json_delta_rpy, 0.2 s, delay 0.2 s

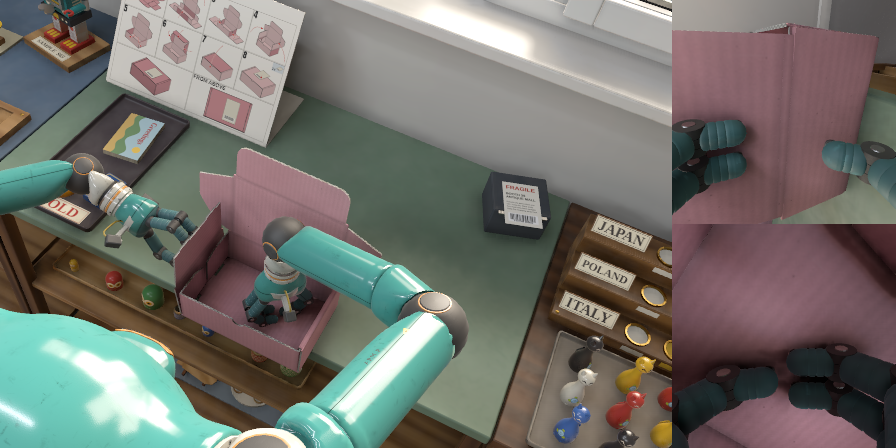R 466 -47 758, 0 1 -100, -69 72 0, 5, tips 0 -12 125, 12 10 126, -12 10 126. L 452 124 846, 0 -93 -36, 0 36 -93, 46, tips 0 32 129, 12 -31 130, -12 -31 130. Base. Camera -152 -328 1861, 61 20 -77, 44 -89 11

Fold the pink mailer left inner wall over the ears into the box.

{"right": {"grip": 0.10}, "left": {"position": {"x": 0.0, "y": -8.6, "z": -3.5}, "rotation": {"roll": 8.3, "pitch": 0.0, "yaw": -0.1}, "grip": 0.37}}
